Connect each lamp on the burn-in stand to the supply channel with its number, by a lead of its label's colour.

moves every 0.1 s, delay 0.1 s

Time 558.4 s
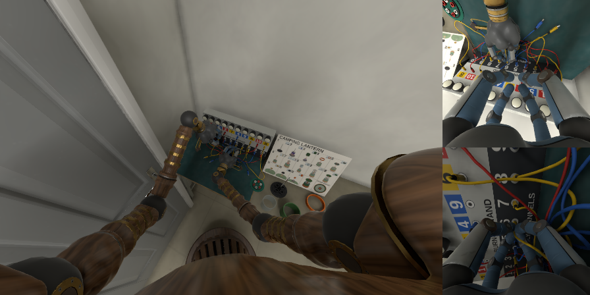C554 R526729412543512590433570523000t500486676i509498673m501505676r490500674e548673272 L492681397540587529418548469020t500520679i520500679m500480679r480500679e431661287 E490554

R508499509
R509498511
R510498513
R510498512
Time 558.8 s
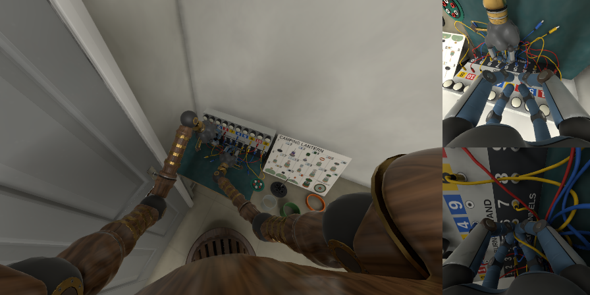C554 R527729414542512590433570522000t500486676i509498673m500505676r490500674e549673273 L492681398540587529418548469020t500520679i520500679m500480679r480500679e431661288 E490554

hold
hold
hold
hold
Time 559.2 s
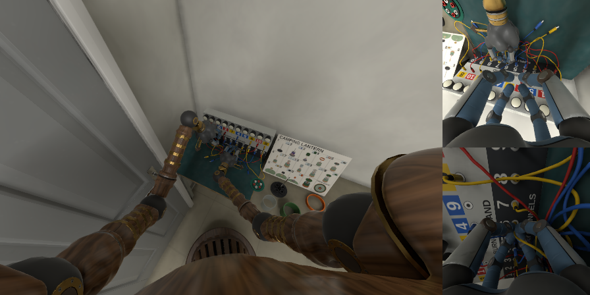C554 R527729414542512590432570522000t500486676i509498673m500505676r490501674e549673273 L492681398540587529418548469020t500520679i520500679m500480679r480500679e431660288 E490554

hold
R505498505
R501499500
R500499499
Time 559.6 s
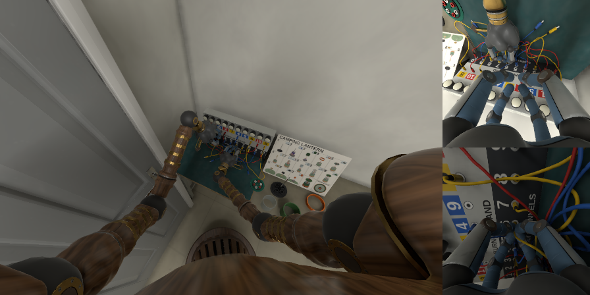C554 R527729414542512590433570522000t500486676i509498673m500505676r490501674e549673273 L492681398540587529418548469020t500520679i520500679m500480679r480500679e431661287 E490554

R500498498
Rt500520486i476502481m500471475r526500480
Rt500504497i496502497m500496494r505500496
Rt500493502i512502505m500515502r489499504
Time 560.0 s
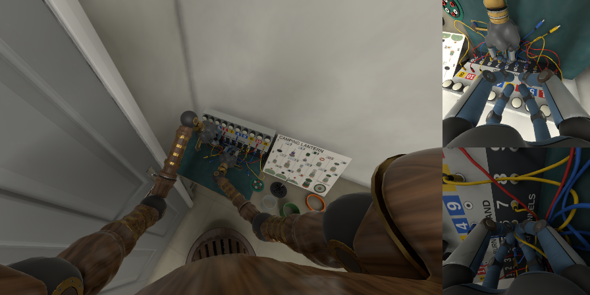C554 R526729413542512590432570523000t500486676i509498673m500505676r490501674e548673272 L492681397540587529418548469020t500520679i520500679m500480679r480500679e430661286 E490554

Rt500491503i515501506m500518503r486499505
R500499499t500490504i516500506m500518505r485498506
Rt500496502i512500504m500514504r493499503
Rm500510502r499500500
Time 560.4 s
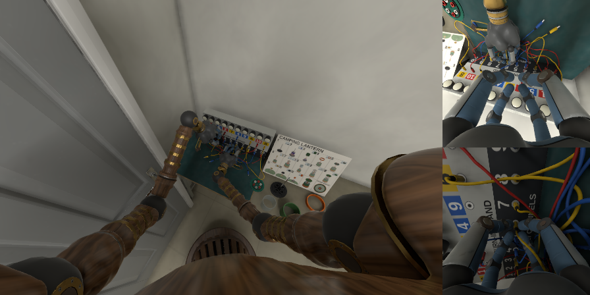C554 R526729413543512590432570523023t500477679i521501678m500520678r478500678e548673272 L492681397540587529418548469020t500520679i520500679m500480679r480500679e430661287 E490554

R499500498i506499502r501500500
R498499494t500501499
R495498489i504498501m499506502
R492495483i503498501m499504502
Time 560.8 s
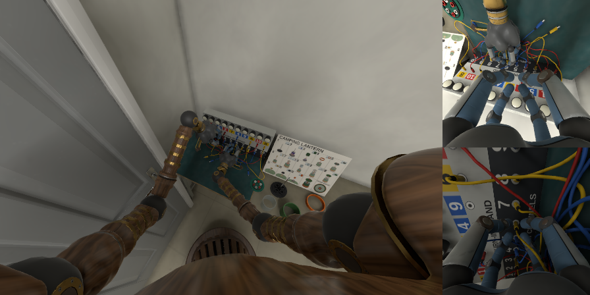C554 R526728413543512590432570523029t500477679i525501680m501525678r477500679e548673272 L492681397540587529418548469020t500520679i520500679m500480679r480500679e430661287 E490554

R490492478i502499500
R491490479500500500500i500499500m500500501
R493491485i499500499m500496499
R496494492i497501499m500494498
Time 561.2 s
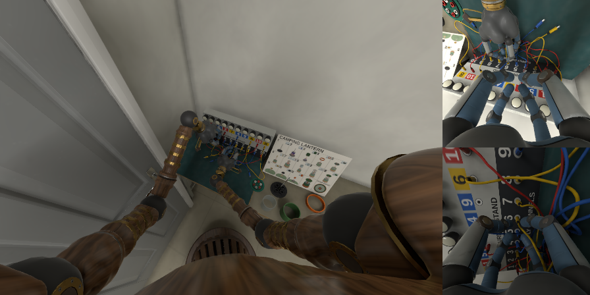C554 R523726405543513590432570522032t500477679i527499680m500529680r477500679e551674266 L492681397540587529418548469020t500520679i520500679m500480679r480500679e430661287 E490554

Ri496501499
hold
hold
Rm500499500
